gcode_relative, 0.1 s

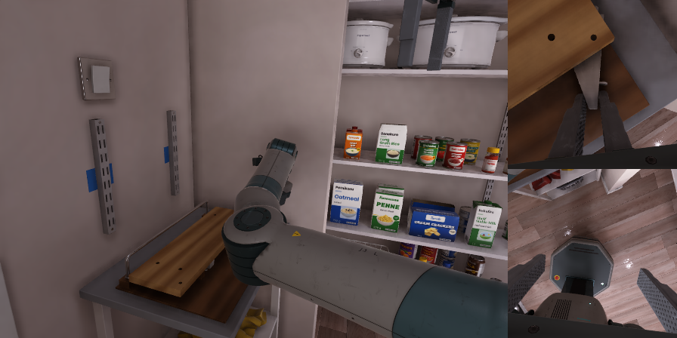R 441 -34 1292, 0 0 -100, 0 -100 0, 128. L 768 84 821, 26 2 -97, 9 -100 0, 19. Base. Camera 184 609 1238, 73 -62 -27, -64 -77 3

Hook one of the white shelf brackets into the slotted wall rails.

T1 G91 G1 X0.0 Y0.3 Z0.0
T2 G91 G1 X-4.0 Y2.8 Z-0.2 A0.0 B-0.1 C-4.1 S0.2
